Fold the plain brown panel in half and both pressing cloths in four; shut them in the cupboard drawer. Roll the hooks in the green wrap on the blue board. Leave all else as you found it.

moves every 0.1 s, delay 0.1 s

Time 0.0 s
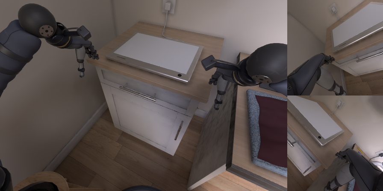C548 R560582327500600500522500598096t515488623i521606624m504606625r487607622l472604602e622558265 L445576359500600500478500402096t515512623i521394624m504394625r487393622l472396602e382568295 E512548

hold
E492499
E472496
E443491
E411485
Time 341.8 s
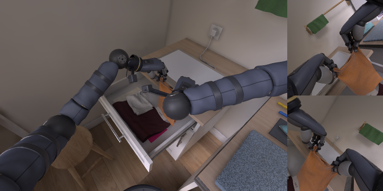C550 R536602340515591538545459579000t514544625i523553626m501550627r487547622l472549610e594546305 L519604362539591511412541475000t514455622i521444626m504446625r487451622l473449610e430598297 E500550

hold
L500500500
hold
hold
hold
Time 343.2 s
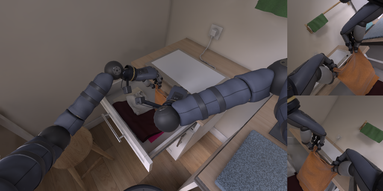C550 R530611337517590541545456578000t514544625i523553626m501550627r487547622l472549610e586552308 L513613359542590513414544474000t514456622i521444626m504446625r487451622l473449610e425604291 E500550

R486510489e467485511 L485511489500500498500
R486513489e469494508 L486514489
R486515489e471497507 L487516489
R486515489e470501505 L486516489
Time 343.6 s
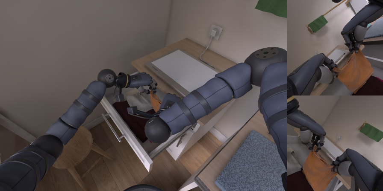C550 R524616332517589542544454577000t514544625i523553626m501550627r487547622l472549610e573548313 L507618354544589513415546474000t514456622i521444626m504446625r487451622l473449610e420608284 E500550

R486517489499500501500e478510503 L486517489499500502500
R486519489497500502500e483515501 L486519489498500503500
R487520489497500503500 L487520489498501503500
R488520490497500503500 L488520490498501503500
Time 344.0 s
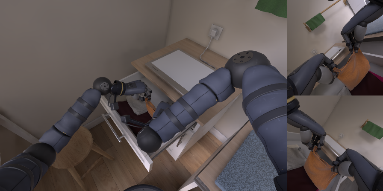C550 R518624327516590540545457578000t514544625i523553626m501550627r487547622l472549610e563551315 L501626349541590512414543474000t514456622i521444626m504446625r487451622l473449610e415611279 E500550

R490518492497500503500 L490517492497500504500
R491515493497499503500 L491515494497500504500
R492514494497499504500 L493515494497500504500
R493514494496500504500e502516497 L493515494497500504500
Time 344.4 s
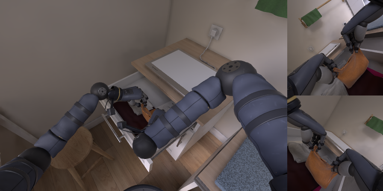C550 R513632324512592537546462580000t514544625i523553626m501550627r487547622l472549610e559558314 L496634346537593508411537473000t514455622i521444626m504446625r487451622l473449610e412612275 E500550

R493514495496500504500e506520496 L493514494497500504500
R494513495497500503500e505516497 L493513495497500504500
R497508497498499502500 L496508497
hold
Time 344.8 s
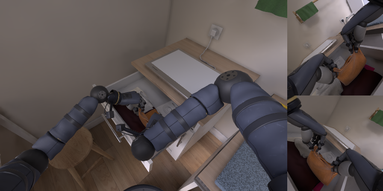C550 R510637322507594532548469582000t514544625i523553627m501550627r487547622l472549610e561565313 L493640343531595504410531471000t514455622i521444626m504446625r487451622l473449610e410612274 E500550

R500500499
L500500500
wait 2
R503501502499501502500 L503500502499500502500
R508501506497501504500e520500498 L508501506497501505500
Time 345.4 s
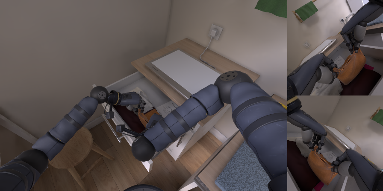C550 R510638321506595532548469582000t514544625i523553627m501550627r487547622l472549610e561566313 L493640343531595504409531471000t514455622i521444626m504446625r487451622l473449610e410612274 E500550

R512501509495501505500e530501496 L511501508496501507500
R513502510494500506500e532501494 L512500509495501508500
R512501510494500506500 L511500508495501508500
R512501509494501506500 L511500508496500508500
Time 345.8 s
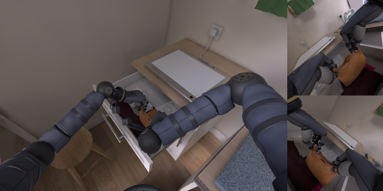C550 R514638324500597525550478584000t514544625i523553627m501550627r487547622l472549610e571566311 L497640346523597498407521471000t514455622i521444626m504446625r487451622l473449610e415609281 E500550

R513504509495501506500 L511504508495500508500
R515510510496500507500 L513508510494500509500
R517514512496500507500 L515512511493499510500
R518515512496500506500 L515514511493499510500
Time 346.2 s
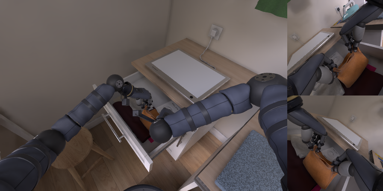C550 R519641328491598518552489584000t514544625i523553627m501550627r487547622l472549610e583564308 L501642350510599490405507470000t514455622i521444626m504446625r487451622l473449610e423605289 E500550

R516515511496500506500 L513514509494499509500
R513516510496500506500e517501491 L511515507496499507500
R512517509496499505500e514499493 L510515506496499506500
R512517509497499505500 L509516506496499506500
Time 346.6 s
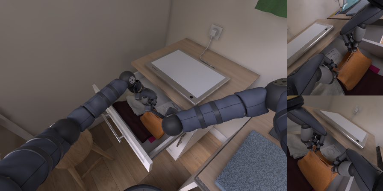C550 R525647333482598512553499585000t514544625i523553627m501550627r487547622l472549610e592565304 L506649353498598481405492469000t514455622i521444626m504446625r487451622l473449610e435601296 E500550

R511517508497500505500 L508516506497499505500
R508517505498500504500 L507516505497499504500
R506517504498499504500 L506515504497500504500
R506516504498499504500 L506515503498500504500e520487508
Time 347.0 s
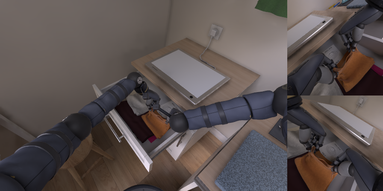C550 R530655336475597508552507585000t514544625i523553627m501550627r487547622l472549610e597566301 L510655355491596475407483468000t514455622i521444626m504445625r487451622l473449610e444597299 E500550

R505512503 L504511503499500503500e513488507
R502506501500500501500 L501505502
R500501500
hold
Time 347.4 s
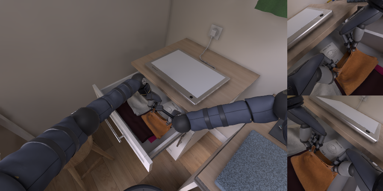C550 R531660337471596506551510586000t514544625i523553627m501550627r487547622l472549610e598569299 L511660356486595473408478469000t514455622i521444626m504445625r487451622l473449610e450593301 E500550

hold
hold
R500499500501501499500t504531486i496479491m504489494r500501500 L501499500501499498500t504480491m500507497
R500498501502502498500t503522491i497484494m503492495r500502500l500501500 L501498501502499497500t503489495i499511496m500503498r500497500l499497500
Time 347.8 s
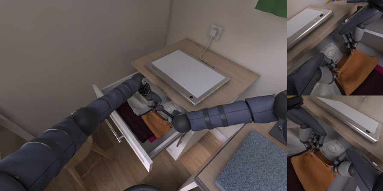C550 R531660337471596506551510586000t514544625i523553627m501550627r487547622l472549610e599569299 L511660356486595473408478469000t514455622i521444626m504445625r487451622l473449610e450593301 E500550

R500498501502502497500t501501498i498499498m501504498r500510500l500508500 L500498501502499496500t501505501i500500499m500496500r500492500l499491500
R501498501503502496500t500499499i498498499m499500498r500504500l499505500 L501498501503499496500t501510502i500498499r500492500l500493500
R502498501505503494500t500490499i498506498m501508498r501508500l500510500 L502497502505498493500t501517502i500491499m500490500r501492499l500488500
R503497501508504493500t501494499i498501498m501503498r500502500l500503500e494513499 L503496503506498490500t501511502i500494501m500496501r500494500l500494500
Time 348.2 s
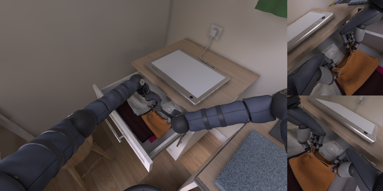C550 R532659338476596510554505584000t514542625i522555626m503554626r487553622l472555610e597569300 L512659357492597476407484467001t515459623i521444625m504443625r487444622l472442610e447595300 E500550

R503497501509504492500t501486499i498511498m501511499r500508499l500508500 L503496503507498489500t500510501i500491501m500492501r500490500l501493500
R503496502509504491500t500495500i500504500m500504500r500505500l500504500 L504496503507498489500t500503500i500496500m500496500r500493501l500495500
R503494503509504491500t500491501i501510501m500509501r500512500l500507500 L505493503507498490500t500503500i500496500m500495500r500494500l500495500
R504491502508503491500i501505501r500508500l501507500 L504491504506498490500m500498500
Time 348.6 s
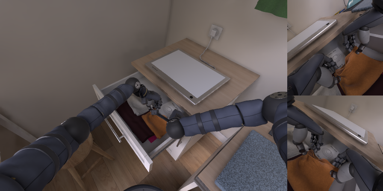C550 R534658339490596524558486580016t515531624i521562625m504562625r487561621l472563610e592575301 L514658359509599487407504463024t515473625i521434625m504434625r488433622l473432610e440602295 E500550

R504490502508502491500i500505500m500505500r500507500l500507500 L504489503506498490500t500502500l500498500
R503487501508502492500t500498500i500502500 L503487503506498490500t500502500i500499500m500499500r500499500l500498500
R501478497506499493500r500501500 L500478500506499491500
R499468492504496494500e502484505 L495468499506499492500i500499500m500499500r500499500
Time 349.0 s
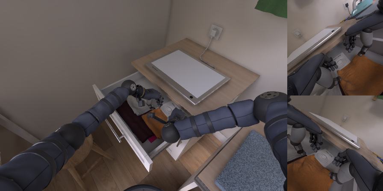C550 R536653340501594534558472576026t515526625i521568625m504568625r487569622l472570610e589575302 L516653360522597495410519461027t515474624i521432626m504432626r488431621l473430610e437605292 E500550

R499462490502494494500e504479505 L493464498506499492500t500501500
R499462490502493495500e506479503 L492464497506499492500t500502500i500498500m500498500r500498500l500498500
R502467492502493495500e508478502 L485471494506498492500
R507471494502492496500 L477478492506497493500t500502500i500498500m500498500r500498500l500498500
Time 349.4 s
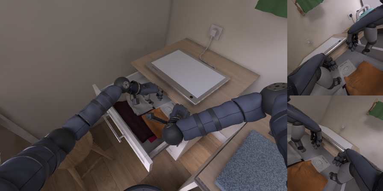C550 R536638337506592539549463579027t515526625i521568625m504568625r487569622l472571610e591567304 L514639360534594505413533462030t515476624i521431626m504431626r487430621l473428610e428607289 E500550

R509473495501491496500 L473482490507497493500
R509473494501491496500 L473481490507497493500t500502500i500498500m500498500r500498500l500498500
R509473494502491496500e516476493 L474481490507497493500
R508475495502492496500e516476493 L476483491507497493500
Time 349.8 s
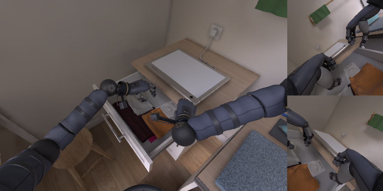C550 R539626334507591542537459583027t515526625i521568625m504568625r487569622l472571610e598558302 L504629357543589516419546462034t515478624i521429626m504429626r487428621l473426610e416610280 E500550

R505485497501495497500e508487495 L485490495
Re503494499
L500500501500500500500
R500500501
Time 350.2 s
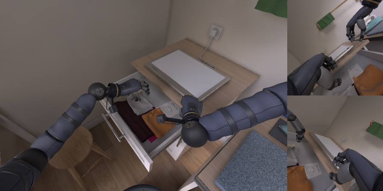C550 R541619333507590544528456585027t515526625i521568625m504568625r487569622l472571610e602551300 L498624355548585523423553463036t515479624i521428626m504427626r487427622l473425610e410611275 E500550

L498501497500499499500
L486502487502496497500
L473504477503493495500t500499500i500501500m500501500r500501500l500501500
L467505471504491494500
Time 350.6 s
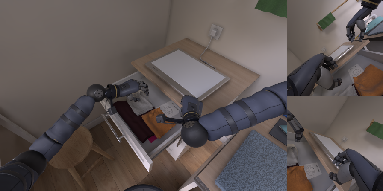C550 R541619333507590544528456585027t515526625i521568625m504568625r487569622l472571610e602551300 L495625353549584525425555462036t515479624i521428626m504427626r487427622l473425610e407612271 E500550

L467505471504491493500
L467506471504491493500
L468507472504491493500
L470510474504493494500
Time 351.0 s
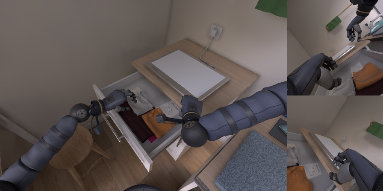C550 R541619333507590544528456585027t515526625i521568625m504568625r487569622l472571610e602551300 L481627341552577537437564456034t515478624i521429626m504428626r487428621l473426610e396614250 E500550

L472514476504494495500i500501500m500501500r500501500l500501500
L474516476504495496500
L475517476504496496500t500498500i500502500
L475516477504496495500t500499500i500501500
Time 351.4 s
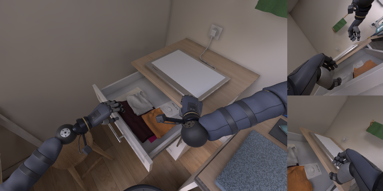C550 R541619333507590544528456585027t515526625i521568625m504568625r487569622l472571610e602551300 L467632329554569547447572455033t515478624i521429626m504429626r487429621l473427610e394614224 E500550

L475517478504496495500
L482521484503497497500
L490525491502498499500
L495527495501498499500
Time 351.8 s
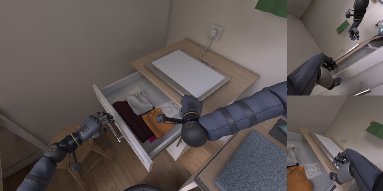C550 R541619333507590544528456585027t515526625i521568625m504568625r487569622l472571610e602551300 L458640322556563554454577456032t515477624i521430626m504429626r488429621l473427610e406618211 E500550

L495528495501498499500
L495528495e516506497
L496526496501499499500e513505500
L500520500
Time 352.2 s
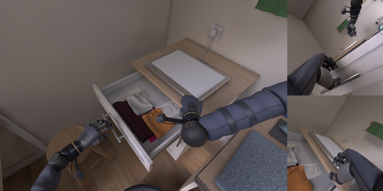C550 R541619333507590544528456585027t515526625i521568625m504568625r487569622l472571610e602551300 L456651320555562556456578456032t515477624i521430626m504429626r488429621l473427610e412621209 E500550

L505514505
L509511507
L509511507
L509511506
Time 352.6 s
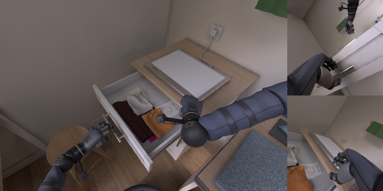C550 R541619333507590544528456585027t515526625i521568625m504568625r487569622l472571610e602551300 L458658321555561556457579456032t515477624i521430626m504429626r488429621l473427610e416623211 E500550

L508510506
L505506504
hold
hold
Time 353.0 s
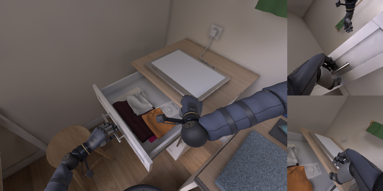C550 R541619333507590544528456585027t515526625i521568625m504568625r487569622l472571610e602551300 L461662323555561556457579456032t515477624i521430626m504429626r488429621l473427610e420625214 E500550

hold
Lt500495500i500506500m500506500r500505500l500504500
L499500499
Lt500495500i500506500m500506500r500505500l500504500
Lt500495500i500506500m500506500r500505500l500505500
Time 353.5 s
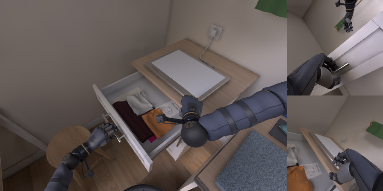C550 R541619333507590544528456585027t515526625i521568625m504568625r487569622l472571610e602551300 L461662323555561556457579456024t515473625i521435626m504434626r487433621l473430610e419625214 E500550

L500499500t500496500i500506500m500506500r500505500l500505500
Lt500496500i500506500m500506500r500505500l500506499
Lt500495500i500507500m500506500r500499500l500506499
Lt500495500i500507500m500501500l500505500
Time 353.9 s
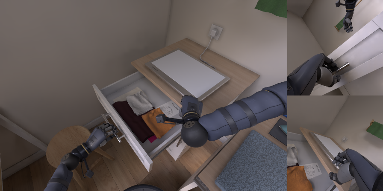C550 R541619333507590544528456585027t515526625i521568625m504568625r487569622l472571610e602551300 L461661323555561556457579456012t515468625i521442626m504440626r487437622l473436609e419625214 E500550

Lt500495500i500504499m500500499l500504500
L501501501t500495500i500502499l500504500
L504501503t500495500l500505500
L509500507l500505500
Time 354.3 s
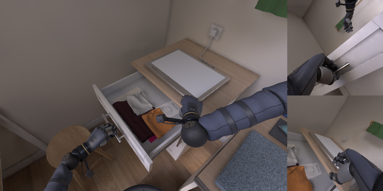C550 R541619333507590544528456585027t515526625i521568625m504568625r487569622l472571610e602551300 L461662323555561556457579456005t515463625i521444626m504441626r487435622l473442609e419625214 E500550

L515500511t500492497i499506498m500503499r500501500l500501500
L521500515t501490496i499506498l500501500
L525500518t501488495i499506498r500502499
L526499520t501488496
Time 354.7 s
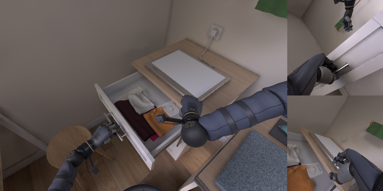C550 R541619333507590544528456585027t515526625i521568625m504568625r487569622l472571610e602551300 L466662327555561557457579456001t515462625i521450625m504443625r487436622l472444609e423626218 E500550

L526499519t501487496i500503499m500501500e506504520
L526499519t501486495i500504498m500501499e500502521
L525499519t502485494m500501499e501502522
L525499519t502484494i500504498m500501499e507503521
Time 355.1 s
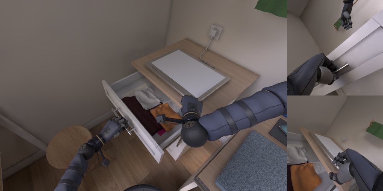C550 R541619333507590544528456585027t515526625i521568625m504568625r487569622l472571610e602551300 L476662335555561557457579457000t515462624i520451624m504445624r487437621l472445609e425628225 E500550

L526499519t502483494i500505498m500501500e511503521
L526499519
L526499519t502481493i499506498m500501500r500501500
L526499519t502481492i499506497m500501499l500502499
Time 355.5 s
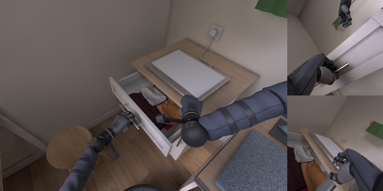C550 R541619333507590544528456585027t515526625i521568625m504568625r487569622l472571610e602551300 L486662342555561557457579457000t515461624i521451624m504446624r487437621l473444609e430629233 E500550

L526499519t502480492i499507497m500501499
L525499519t503478491i499508496m500502499r500501500
L525499519t503478491l501501500
L525499519t503477490i500509496r500501500
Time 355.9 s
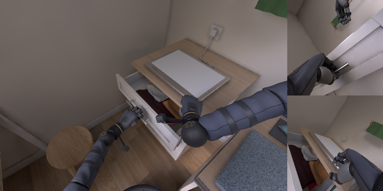C550 R541619333507590544528456585027t515526625i521568625m504568625r487569622l472571610e602551300 L496662350555561557457579457000t515461624i520451624m504447623r487438621l472444609e437630242 E500550

L526498519t503476490i500510496m500501500r500501500
L526498519t503475489r500502500l500502500e514495524
L526498519i498511495e511494526
L526498519t504474488m500502499r500502500e509492527
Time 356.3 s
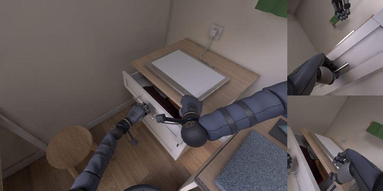C550 R541619333507590544528456585027t515526625i521568625m504568625r487569622l472571610e602551300 L506662357555561557457579457000t515460624i521452624m504448623r487440621l473443609e445628250 E500550

L526498519i499512494e510491528
L524498517r500502500l501503499e509490526
L520498514e508491522
L517498512t503473488i495508496r500502500e508492519
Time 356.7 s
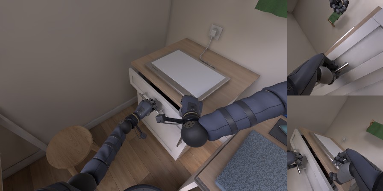C550 R541619333507590544528456585027t515526625i521568625m504568625r487569622l472571610e602551300 L516662365554561557457579457000t515460624i525454623m504449622r487442621l473443609e449625260 E500550

L516498511i494508496l500502500e508492518
L515498510i495509496r500502499e507491517
L512498509t504474488i497511495e506492514
L508498506t506474488i499512494e504494510
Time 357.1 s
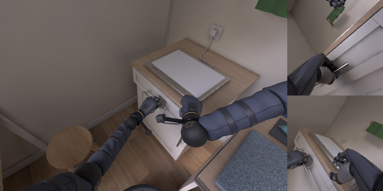C550 R541619333507590544528456585027t515526625i521568625m504568625r487569622l472571610e602551300 L522662369554561557457579457000t514460624i521452624m504450622r487443621l472443609e452622267 E500550

Ll502504499
hold
Lr501501500
Ll502503499
L502498502r500501500
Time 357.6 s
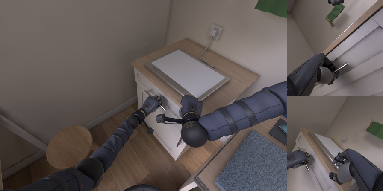C550 R541619333507590544528456585027t515526625i521568625m504568625r487569622l472571610e602551300 L524662370555561557457579457000t513460624i519452624m504450622r488443621l472443609e454621269 E500550

L505498504l501503499
L507498505
L507499505e503494510
L505499504r500502499e500495509
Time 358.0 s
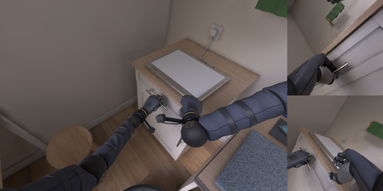C550 R541619333507590544528456585027t515526625i521568625m504568625r487569622l472571610e601551300 L526662372555561557457579457000t513460624i519451624m504449622r487443621l471443609e456619271 E500550

L502499502e499497506
L502499502e500496505
L503499503t507474488e500496505
L503499503e501497505
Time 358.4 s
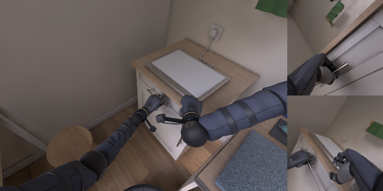C550 R541619333507590544528456585027t515526625i521568625m504568625r487569622l472571610e602551300 L527662373555561557457579457000t513460624i519452624m504450622r487444621l472443609e457618274 E500550

Ll501502500e501497504
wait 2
Ll500503499
L502499501t504486495i501506497l500502500
L499499500t501500500i500501500r500499500l501500500
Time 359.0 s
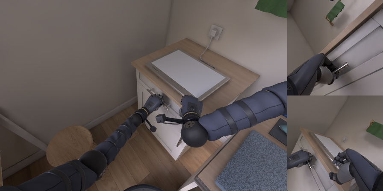C550 R541619333507590544528456585027t515526625i521568625m504568625r487569622l472571610e602551300 L527662373555561557457579457000t513460624i519452624m504450622r487445620l472443609e456617275 E500550

L497498498t500501500i500498500m500498500r500498500l500498500
L497498497t500502500i499497500m500497500r500497500l499497500e489503498
L493496495t500499499i500499500m500499500r500499500l500499500e483505496
L489491492t500500499i499498500m500499500r500499500l500498500
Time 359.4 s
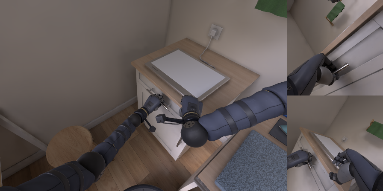C550 R541619333507590544528456585027t515526625i521568625m504568625r487569622l472571610e601551300 L526662372555561557457579456000t513464624i519450624m504448622r487442621l472441609e454618274 E500550

L485488489t501505499i499489500m500492500r500494500l500492500
R499499499 L483485488t502511499i501482500m500484500r500488500l500487500e475511482
L484486488t502505499i502488500m500489501r500492501l501494500e478509483
L487487489t501507500i502490501m500490502r500491501l501493500e481506486
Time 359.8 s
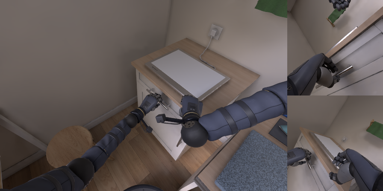C550 R541619333507590544528456585027t515526625i521568625m504568625r487569622l472571610e602551300 L521657369555561556457579456018t514471624i518439624m504438623r487436621l472433609e444622269 E500550

L491490492m500497501r500496501e485504490
L495495496i501497501
Li501499500
hold
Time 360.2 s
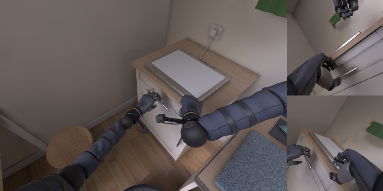C550 R541619333507590544528456585027t515526625i521568625m504568625r487569622l472571610e602551300 L517652365555561556457579456033t515477624i520429625m504429625r487428622l473426609e438624264 E500550

Lm500499501
R498495501503499500500t500499500i500501500m500501500r500501500l500501500 L496492499501499499500t500501500i500499500m500498500r500499500l500499500
R495487504507497498500 L489478496503496498500m500498500
R491481505511496497500t500497500i500502500m500503500r500502500l500503500 L484468493504495497500t500503500i500497500m500498500r500497500l500498500
